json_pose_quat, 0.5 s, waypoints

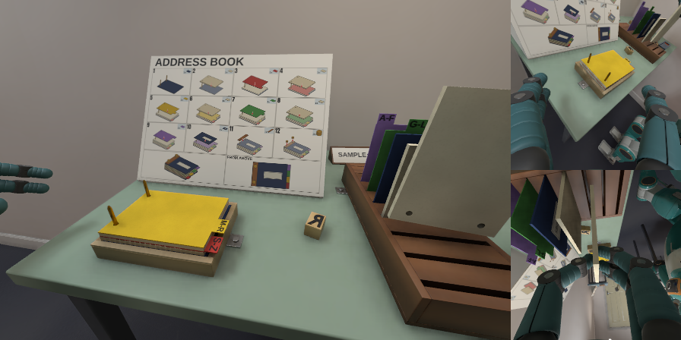R 395 -215 202, 4 63 -78, -99 12 4, 0, tips 0 -9 144, 12 8 146, -12 8 146. L 362 315 106, 52 -73 -44, -71 -66 26, 126, tips 0 75 145, 12 -74 147, -12 -74 147. Base. Head 6 27. Camera 198 10 232, 89 10 -45, 11 -99 0
{"right": {"position": [0.395, -0.215, 0.202], "rotation": [0.236, -0.620, 0.710, 0.236], "gripper": 0.000, "thumb": [0.000, -0.009, 0.144], "index": [0.012, 0.008, 0.146], "middle": [-0.012, 0.008, 0.146]}, "left": {"position": [0.362, 0.315, 0.106], "rotation": [0.312, 0.802, -0.273, 0.431], "gripper": 0.126, "thumb": [0.000, 0.075, 0.145], "index": [0.012, -0.074, 0.147], "middle": [-0.012, -0.074, 0.147]}, "base": [0.000, 0.000, 0.000], "head": [0.111, 0.466]}

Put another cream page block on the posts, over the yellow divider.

{"right": {"position": [0.386, -0.166, 0.214], "rotation": [0.253, -0.502, 0.753, 0.342], "thumb": [0.000, 0.019, 0.126], "index": [0.012, -0.014, 0.133], "middle": [-0.012, -0.015, 0.133]}}
